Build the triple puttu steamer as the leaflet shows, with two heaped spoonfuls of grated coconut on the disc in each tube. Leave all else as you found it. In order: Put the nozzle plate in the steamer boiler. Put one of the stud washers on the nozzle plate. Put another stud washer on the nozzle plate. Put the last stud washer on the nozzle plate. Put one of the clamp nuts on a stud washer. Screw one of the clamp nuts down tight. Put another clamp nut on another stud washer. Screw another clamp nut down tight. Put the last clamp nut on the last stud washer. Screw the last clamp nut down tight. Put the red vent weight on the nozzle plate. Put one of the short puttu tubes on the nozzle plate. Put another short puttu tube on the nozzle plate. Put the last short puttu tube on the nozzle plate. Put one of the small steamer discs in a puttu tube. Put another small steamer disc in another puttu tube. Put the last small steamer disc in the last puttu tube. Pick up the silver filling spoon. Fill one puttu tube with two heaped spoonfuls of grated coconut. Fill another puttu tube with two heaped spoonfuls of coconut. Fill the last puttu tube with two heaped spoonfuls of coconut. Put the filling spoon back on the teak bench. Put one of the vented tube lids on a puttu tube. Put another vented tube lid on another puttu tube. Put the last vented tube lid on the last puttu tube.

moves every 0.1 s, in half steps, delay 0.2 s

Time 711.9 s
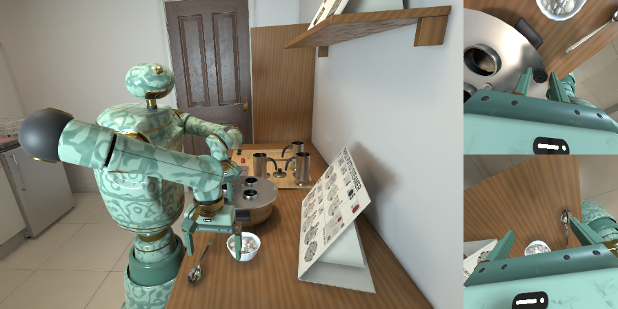C520 R483611375500600500401500517110e421525355 L487614445500600500411500455036e496574515

hold
hold
hold
L500500500500508500500
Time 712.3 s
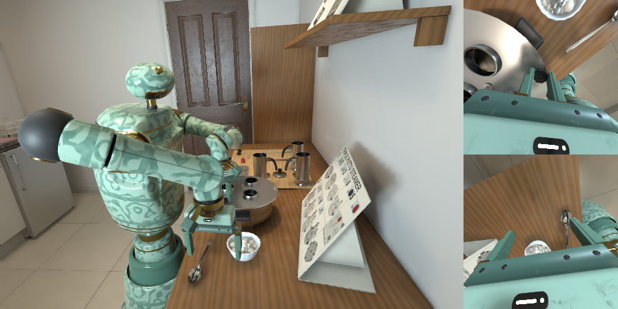C520 R483611375500600500402500517110e421525355 L488614445500600500411500455026e496574515

L500500500500548500500
L500500500500592500500
L500500502500612498500
L500500502498618498500
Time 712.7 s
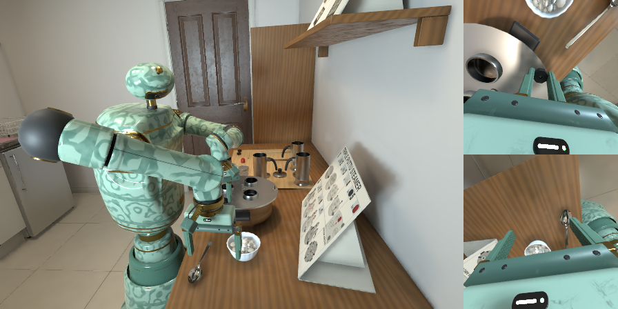C520 R483611376500600500401500517110e421525355 L487614445500600500401500488026e497571515

L500500502498620498500
L500500500498618498500e504474502
L500500500498618498500
L502500500498620498500
